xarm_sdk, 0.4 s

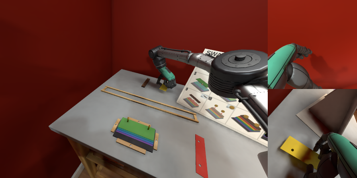R 628 -404 18, 0 -1 -100, -74 -68 0, 21, tips 17 21 107, 17 71 108, 6 44 69, -10 40 61, -21 39 56. L 238 329 386, 80 -49 -36, -48 -87 10, 96, tips 15 12 123, 21 -106 124, 4 -106 125, -13 -107 122, -28 -104 102. Base. Head -20 14. Camera 256 -32 308, 75 -33 -57, -32 -94 13
right.set_servo_cartesian([628.4, -403.8, 18.0, 179.7, -0.2, -47.4])
right.set_gripper_position(187)
right.move_thumb(16.8, 21.3, 106.5)
right.move_index(16.7, 71.4, 107.8)
right.move_middle(6.2, 43.5, 69.4)
right.move_ring(-10.1, 40.2, 61.4)
right.move_little(-20.9, 39.2, 56.1)
left.set_servo_cartesian([237.9, 328.7, 386.2, 164.0, -67.9, -14.2])
left.set_gripper_position(850)
left.move_thumb(15.1, 12.0, 123.1)
left.move_index(21.1, -105.6, 124.2)
left.move_middle(4.0, -106.2, 125.3)
left.move_ring(-12.6, -106.9, 121.5)
left.move_little(-28.1, -104.4, 102.2)
base.move(0.0, 0.0, 0.0)
head.move(-20.1, 14.3)

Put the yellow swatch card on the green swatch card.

right.set_servo_cartesian([628.6, -403.8, 20.9, 179.6, -0.2, -47.3])
right.set_gripper_position(57)
right.move_thumb(16.8, 27.9, 104.5)
right.move_index(17.8, 64.1, 105.5)
right.move_middle(6.2, 43.5, 65.4)
right.move_ring(-10.1, 41.1, 58.4)
right.move_little(-20.7, 39.2, 53.1)
left.set_servo_cartesian([238.2, 328.7, 386.1, 164.0, -67.9, -14.2])
base.move(0.0, 0.1, 0.0)
head.move(-19.9, 14.3)
